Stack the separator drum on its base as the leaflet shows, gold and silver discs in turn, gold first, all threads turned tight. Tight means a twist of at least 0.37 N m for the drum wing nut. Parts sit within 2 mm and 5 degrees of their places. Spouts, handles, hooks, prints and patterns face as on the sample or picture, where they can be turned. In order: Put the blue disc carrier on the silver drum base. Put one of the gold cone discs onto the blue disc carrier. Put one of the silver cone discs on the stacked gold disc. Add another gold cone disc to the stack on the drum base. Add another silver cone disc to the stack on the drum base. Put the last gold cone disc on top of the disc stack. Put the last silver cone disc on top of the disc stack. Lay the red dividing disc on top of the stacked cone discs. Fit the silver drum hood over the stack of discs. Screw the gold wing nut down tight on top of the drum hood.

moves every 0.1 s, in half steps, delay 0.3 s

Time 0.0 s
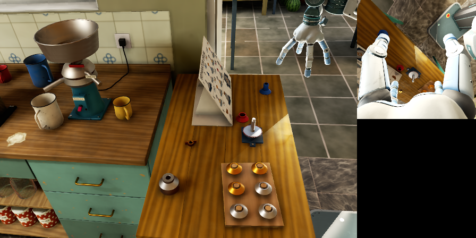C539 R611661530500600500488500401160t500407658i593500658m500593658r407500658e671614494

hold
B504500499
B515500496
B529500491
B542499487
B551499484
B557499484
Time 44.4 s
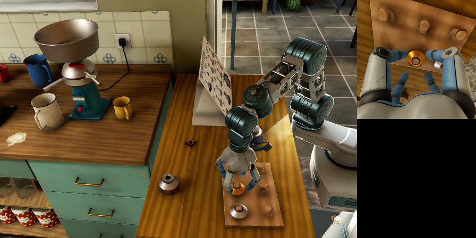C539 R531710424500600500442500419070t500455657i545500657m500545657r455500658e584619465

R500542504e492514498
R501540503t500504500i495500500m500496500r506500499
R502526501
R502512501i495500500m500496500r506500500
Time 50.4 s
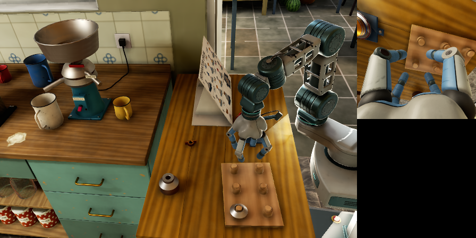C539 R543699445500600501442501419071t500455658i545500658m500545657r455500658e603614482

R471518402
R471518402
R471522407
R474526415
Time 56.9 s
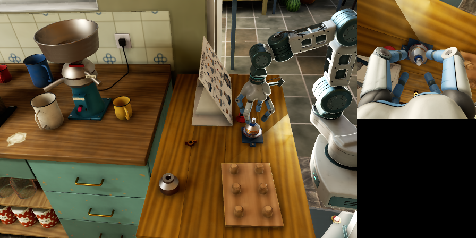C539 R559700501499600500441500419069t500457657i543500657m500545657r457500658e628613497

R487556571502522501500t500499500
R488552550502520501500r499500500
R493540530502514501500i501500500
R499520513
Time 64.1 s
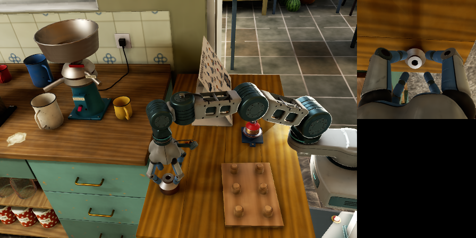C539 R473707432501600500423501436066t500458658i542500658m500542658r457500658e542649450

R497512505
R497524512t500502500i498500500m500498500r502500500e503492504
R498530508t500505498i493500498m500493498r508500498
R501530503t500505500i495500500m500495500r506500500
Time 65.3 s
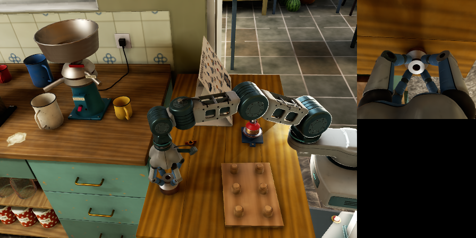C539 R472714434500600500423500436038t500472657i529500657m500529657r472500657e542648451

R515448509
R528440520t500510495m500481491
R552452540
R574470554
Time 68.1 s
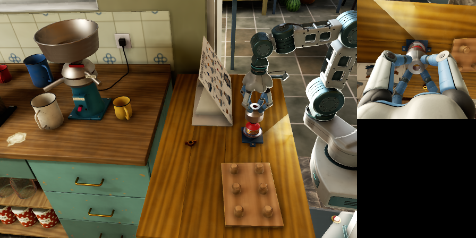C539 R559689498500600500423500436036t500473656i527500656m500527656r473500656e630613494

R500532500i480501490r520501490
R500546500i480502490r520502490
R500554500i480502490r520502490
R500554500i480502490r520502490
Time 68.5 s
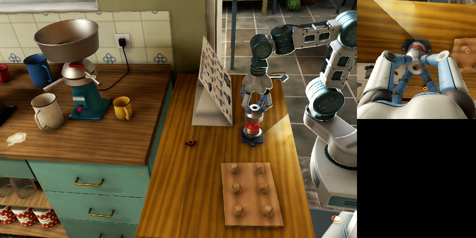C539 R559692498500600500423500436036t500473656i527500656m500527656r473500656e630613494

R500546500i480502490r520502490
R501534498i480502490r520502490
R503526499t500507497i485501493m500486494r515501493
R500516500t500502499i495500498m500495498r505500498
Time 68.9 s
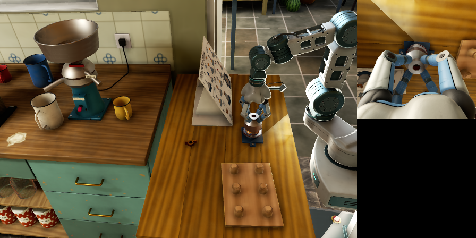C539 R559703498501600500423501436036t500473656i527500656m500527656r473500656e627613494

Rt500499500i501500500m500501500r499500500
Rt500497500i503500500m500503500r497500500
R500498500t500495500i505500500m500505500r495500500
R500482500t500496500
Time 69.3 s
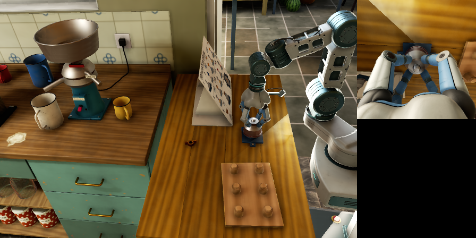C539 R559708498500600500423500436037t500472656i528500656m500528656r472500656e625613494

R496464500t500495500i506500500m500506500r494500500
R473450496500498500500t500492501i509500501m500509501r491500501
R446448492500496500500t500492501i509500501m500508501r491500501
R417468490500492500500t500494501m500507501
R398492487500492500500t500497501
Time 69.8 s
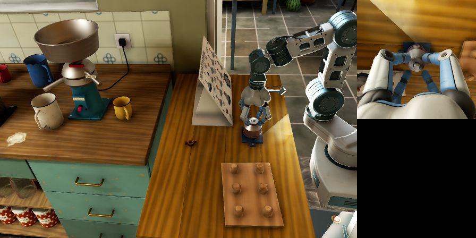C539 R559704498500600500423500436047t500467656i533500656m500533656r467500656e626613494

R390510486500492500500r498500500
R390520484500490500500t500499500
R392530485501490503500
R394540486501492503500
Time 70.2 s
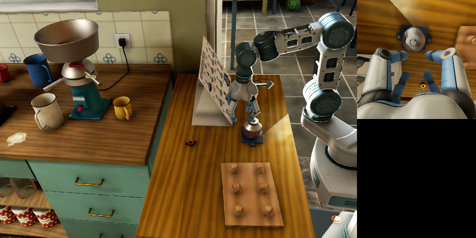C539 R543697496500600500426500433064t500459657i541500657m500541657r459500657e612613493

R398546487501492503500
R399548488501490503500
R402550487501490503500
R409548486499492502500
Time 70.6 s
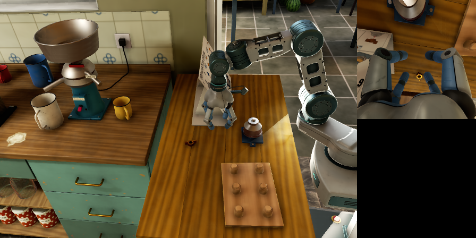C539 R520703493501600500431500428065t500458657i542500657m500542657r458500657e589618490

R430540489499494502500
R452530493501494503500
R477516498
hold
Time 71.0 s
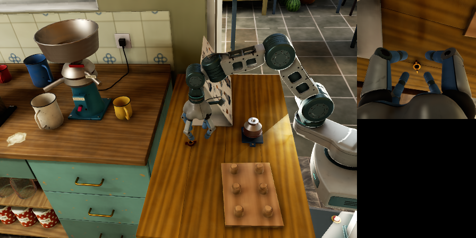C539 R500713490501600500436500423065t500458657i542500657m500542657r458500657e569627487

hold
hold
R500514500t500505500i494500500m500495500r505500500
R500528500t500511500i488500500m500489500r512500500
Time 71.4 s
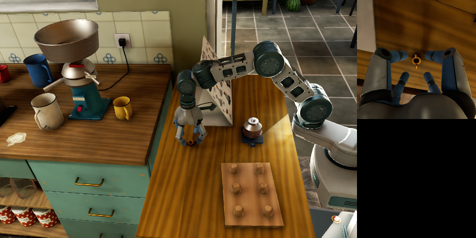C539 R494717489500600500438500422065t500458657i542500657m500542657r458500657e563631486

R499536502t500511500m500489500
R499534502t500501500i497500500m500498500r503500500
R500522500t500505499i492500498m500492498r508500498
Rt500510500i490500500m500491500r510500500e500508504
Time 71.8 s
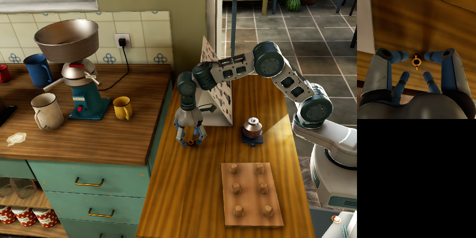C539 R494720489500600500438500422057t500462657i537500657m500538657r462500657e562632486

Ri489500500m500489500r511500500
Rt500511501i490500501m500491501r510500501
Rt500504500i496500500m500491500r504500500
R500500500t500505500i495500500m500496500r504500500
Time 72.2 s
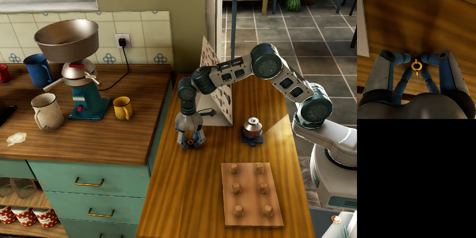C539 R494724489500600500438500422040t500470657i528500657m500529656r472500657e561634487

R500488500t500502498i496500498m500498498r504500498
R504468502t500506497i490500496m500493496r510500496
R518444504t500509495i485500492m500486492r515500492
R540434505t500510496i484500492m500485493r516500492
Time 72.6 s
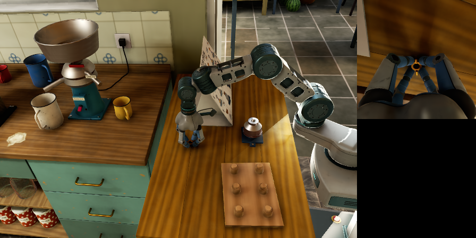C539 R494724489500600500438500422024t500479658i521500658m500521658r478500658e561634487

R569442508t500509496
R594456511
R606462514
R606462514
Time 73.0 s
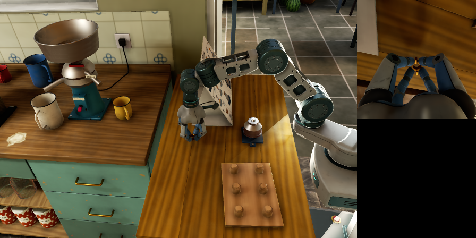C539 R498714490500600500438500422022t500480657i520500657m500521656r480500657e567629487

R604464513
R605466512
R607470512
R609476513
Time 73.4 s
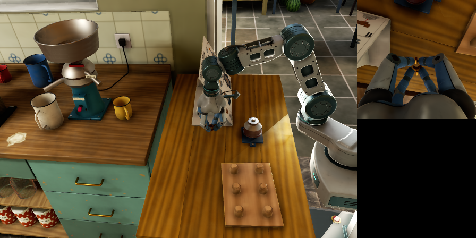C539 R518705493499600500438500422021t500480657i520500657m500521657r480500657e588619490

R607488512
R601498512
R579502510
R554502508
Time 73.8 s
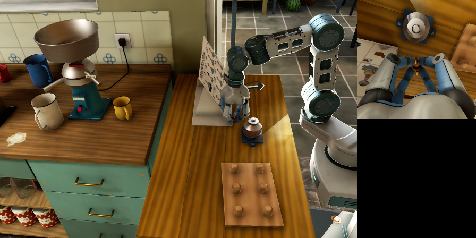C539 R541699495499600500438500422021t500480657i520500657m500521657r480500657e611613492

R527502504
hold
hold
hold
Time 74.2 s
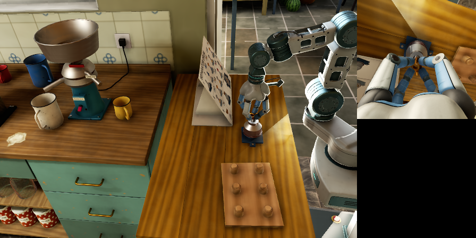C539 R558699498499600500438500422021t500480657i520500657m500521657r480500657e628613494

R500506500
R500514500
R500518500
R500516500500508500500
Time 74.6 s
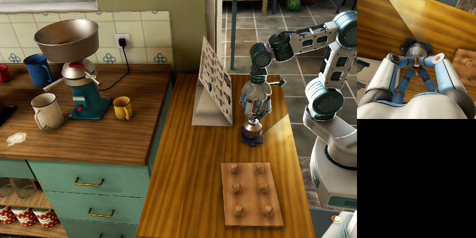C539 R559699498500600500438500422021t500480657i520500657m500521657r480500657e628613494

R500510500500544500500e496498505
R497506501500584500500e496498503
R497506501500606500500
R497504501500604500500
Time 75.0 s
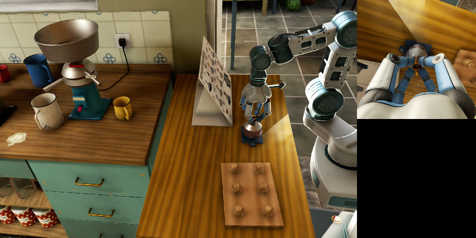C539 R559702498500600500436500423021t500480657i520500657m500521657r480500657e627613494

R499500502500566500500
R499496502500526500500
R499496502
hold
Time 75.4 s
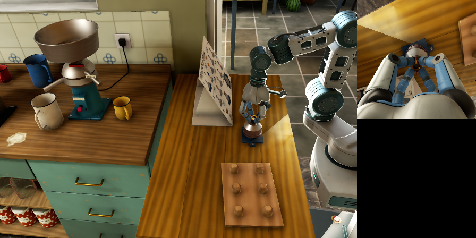C539 R559702498500600500402500479021t500480657i520500657m500521656r480500657e627613493

hold
R497494501t500504498i492500496m500493497r507500497
R496492500t500501500i499500500m500500499r499500500
R476492500t500498500i502500500m500502500r498500500
R455492492t500496500i504500500m500504500r496500500
R455496473500492500500t500493498i511500499m500511501r490500500
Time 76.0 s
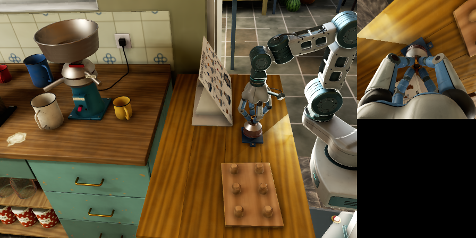C539 R559702498500600500400500490022t500480657i520500657m500521657r480500657e627613493

R462498454501484503500t500485497i522500500m500523501r477500500
R456500448500480504500t500484495i525500500m500524501r472500498
R449500463499482502500t500486495r479500499
R451500491499482502500t500491497m500510500r491500500
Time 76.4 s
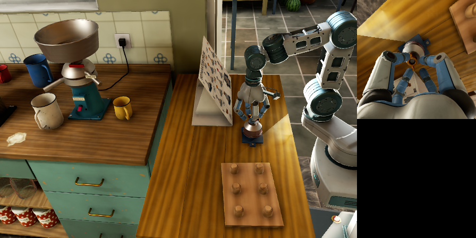C539 R555701496502600500401502489044t500462660i525500658m500525657r472500658e622613493

R457500511499482502500
R471500528500482500500t500503500r502500500
R487500547500480500500t500504501r502500500
R511502547499480502500t500505501
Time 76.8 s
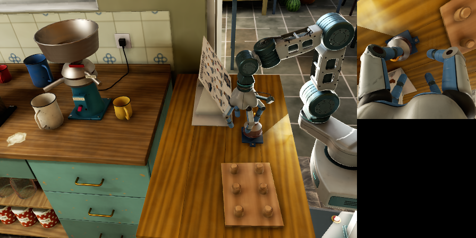C539 R545701489500600500403500475086t500442655i548500658m500548658r448500657e613613491

R533502538499482502500t500504502
R548500520500482500500
R555500499500480500500
R551500475500480500500t500498501
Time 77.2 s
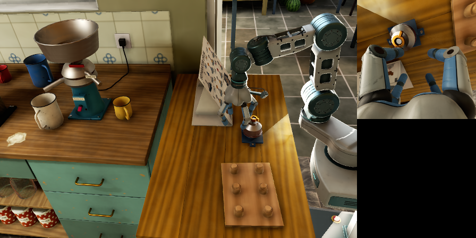C539 R542701496500600499407500463082t500448655i549500658m500549658r450500657e611613492

R540502457501482498500t500498501
R519502445501482498500t500498501
R500500443500482500500
R480500453500482500500
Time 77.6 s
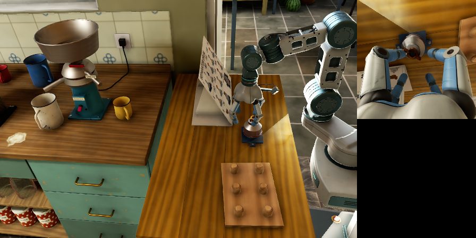C539 R552701497500600499413499450079t500452657i549500658m500549658r450500657e621613493

R463500465500484500500
R454500485498484499500t500503500
R455500506498482499500t500504500
R467500529499482502500t500504500
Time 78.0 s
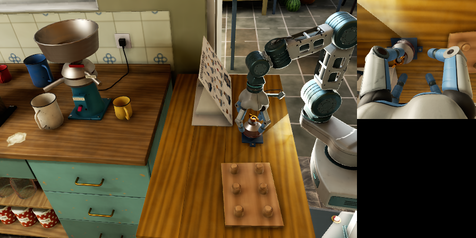C539 R554701486500600500421500439083t500447658i550500658m500549658r450500657e622613492

R483500541499482502500
R507500545500482500500t500502500
R527502541502482501500
R545502526502482501500t500498500
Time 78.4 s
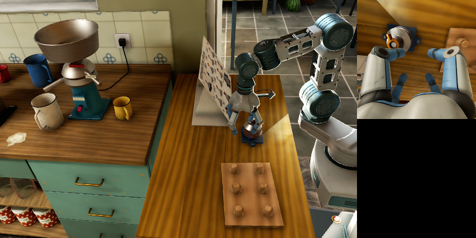C539 R545701486501600500429500429080t500451658i550500658m500549658r450500657e613613491

R556500508500482500500
R555500486500482500500t500495500
R548500467500482500500
R531500453500482500500t500496500
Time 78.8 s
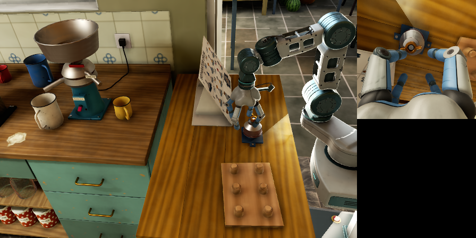C539 R550701493500600500439500421076t500455658i550500658m500549658r450500657e618613493

R509500447498482499500
R485502451499482497500
R469502461501482498500t500502499
R460500481500484500500t500504499
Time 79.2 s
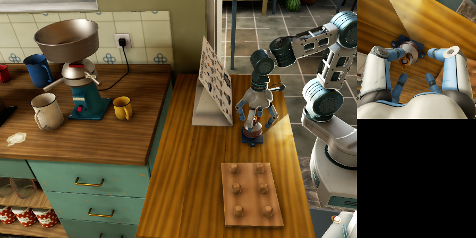C539 R559701488499600500451500413082t500449658i550500658m500549658r450500657e628613494

R454500503499482502500
R463500527497482501500t500504500
R480500539499482502500
R502500547500482500500
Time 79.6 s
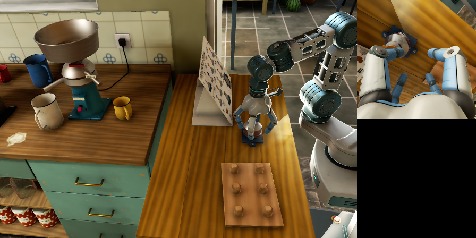C539 R555701480501600501462501408083t500448657i550500658m500549658r450500657e621613492

R522502548500482500500
R541502535500482500500t500497501
R554500516500482500500t500496501
R558500494500482500500t500496501
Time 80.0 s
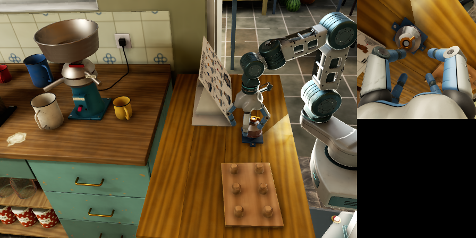C539 R550701487500600500475500403077t500454657i550500658m500549658r450500657e618613492

R553502476500482500500t500496501
R537500460500482500500t500498500
R517500450500482500500
R493500453501482498500
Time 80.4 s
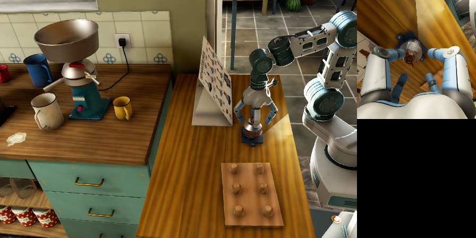C539 R560702491500600500488500401080t500451658i550500658m500549658r450500657e628613494

R477500460499484497500t500504499
R462500478498482499500t500505499
R452502499499480502500t500504500
R460500523499482502500
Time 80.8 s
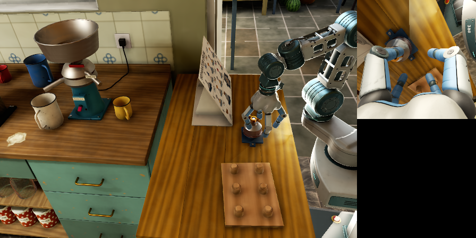C539 R565702482500600501502501400085t500446658i550500658m500549658r450500657e632614495

R475500539499482502500t500501500
R497500549500482500500
R516502551500482500500t500497500
R535502543500482500500t500496501
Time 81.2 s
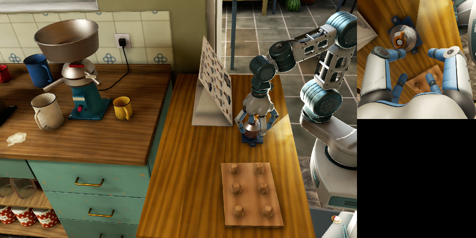C539 R557702481500600500514500401077t500453657i550500658m500549658r450500657e624613493

R551500528500482500500t500495501
R557500505500482500500t500496501
R555500486500484500500t500497500
R541500468500484500500
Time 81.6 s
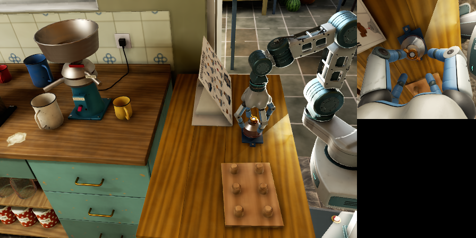C539 R559702491500600500528500404077t500453657i550500658m500549658r450500657e627613494

R523500456501482498500t500501500
R500500453501482498500t500503500
R481500460498482499500t500505500
R463500476497480501500
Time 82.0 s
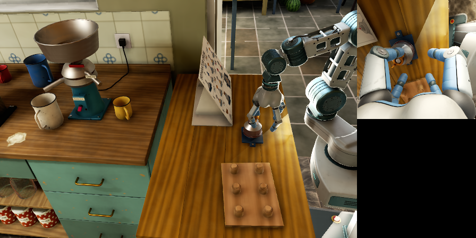C539 R570702489499600500540500408084t500447658i550500658m500549658r450500657e638614496

R454502494498480499500t500503499
R458502518500482500500
R462498533499482502500
R470482532498488504500t500490502
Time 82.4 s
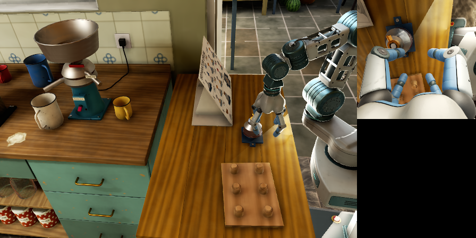C539 R567702482500600500552500414080t500450658i550500658m500549658r450500657e634614496

R478468529t500498504i494500500m500494500r506500500
R485476555t500506503i488500500m500488500r512500500
R489494576t500510501i488500500m500488500r512500500
R493500557t500506500i488500500m500487500r512500500e491498509
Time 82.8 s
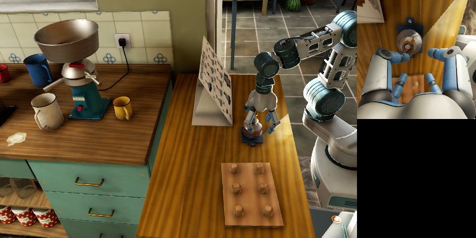C539 R562701486501600500561500421067t500464655i550500658m500549658r450500657e629613494

R497500521t500502499i498500499m500498499r502500499
Rt500506498i494500498m500494498r506500498
R498500499t500502500i495500500m500495500r505500500
Ri496500501m500496501r503500501
